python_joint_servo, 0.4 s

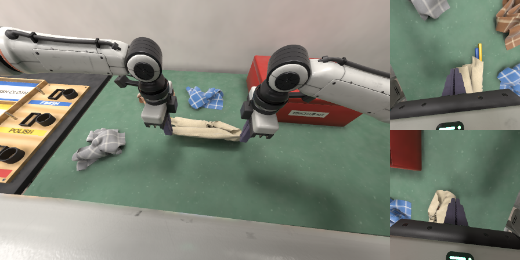R joints 80 38 -79 117 81 -97 -12, 407 -133 876, 8 0 -100, -100 2 -8, 2. L joints 100 37 -101 115 91 -81 -13, 409 128 876, 7 0 -100, 100 -2 7, 2. Torso joints 310. Base. Head 6 54. Camera 142 7 1269, 58 6 -81, 10 -99 0
right.servo_j([1.395, 0.669, -1.372, 2.040, 1.408, -1.698, -0.212])
right.gripper.move(0.002)
left.servo_j([1.738, 0.649, -1.764, 2.014, 1.583, -1.417, -0.234])
left.gripper.move(0.002)
torso.move(0.310)
base.move(0.000, 0.000, 0.000)
head.move(0.101, 0.949)

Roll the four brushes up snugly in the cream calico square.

right.servo_j([1.333, 0.689, -1.397, 2.096, 1.416, -1.674, -0.172])
right.gripper.move(0.000)
left.servo_j([1.681, 0.665, -1.788, 2.069, 1.579, -1.399, -0.196])
left.gripper.move(0.000)
